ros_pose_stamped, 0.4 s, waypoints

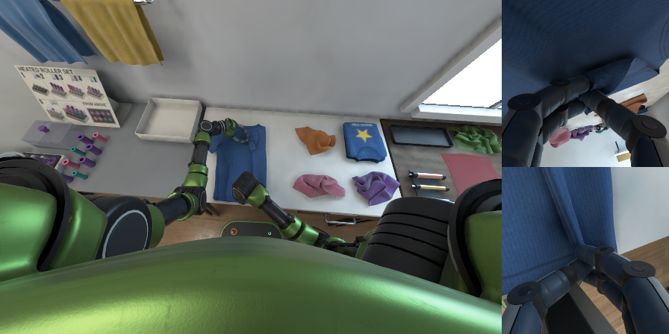R 275 -10 813, 1 -47 -88, -7 -88 47, 0, tips 0 -2 144, 12 -1 146, -12 0 146. L 615 58 820, 0 -70 -71, 87 -36 35, 0, tips 0 6 146, 12 -5 147, -12 -6 147. Base. Head 3 66. Camera 92 3 1600, 41 2 -91, 5 -100 0
right_pose: {position: {x: 0.2753, y: -0.0104, z: 0.8135}, orientation: {x: 0.970, y: -0.032, z: 0.011, w: 0.241}}
right_gripper: {position: 0.0000}
right_thumb: {thumb_x: 0.0000, thumb_y: -0.0016, thumb_z: 0.1436}
right_index: {index_x: 0.0115, index_y: -0.0005, index_z: 0.1462}
right_middle: {middle_x: -0.0115, middle_y: -0.0003, middle_z: 0.1459}
left_pose: {position: {x: 0.6154, y: 0.0576, z: 0.8198}, orientation: {x: 0.801, y: 0.463, z: -0.190, w: 0.328}}
left_gripper: {position: 0.0000}
left_thumb: {thumb_x: 0.0000, thumb_y: 0.0063, thumb_z: 0.1459}
left_index: {index_x: 0.0115, index_y: -0.0051, index_z: 0.1470}
left_middle: {middle_x: -0.0115, middle_y: -0.0058, middle_z: 0.1470}
base: {forward: 0.0000, left: 0.0000, turn_left: 0.000}
head: {pan: 0.049, tilt: 1.151}

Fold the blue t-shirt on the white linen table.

right_pose: {position: {x: 0.2754, y: -0.0096, z: 0.8129}, orientation: {x: 0.970, y: -0.032, z: 0.011, w: 0.239}}
right_thumb: {thumb_x: 0.0000, thumb_y: 0.0188, thumb_z: 0.1305}
right_index: {index_x: 0.0115, index_y: -0.0188, index_z: 0.1354}
right_middle: {middle_x: -0.0115, middle_y: -0.0187, middle_z: 0.1353}
left_pose: {position: {x: 0.6139, y: 0.0709, z: 0.8127}, orientation: {x: 0.802, y: 0.462, z: -0.190, w: 0.328}}
left_thumb: {thumb_x: 0.0000, thumb_y: -0.0202, thumb_z: 0.1300}
left_index: {index_x: 0.0115, index_y: 0.0153, index_z: 0.1356}
left_middle: {middle_x: -0.0115, middle_y: 0.0152, middle_z: 0.1360}
base: {forward: -0.0004, left: 0.0000, turn_left: 0.000}
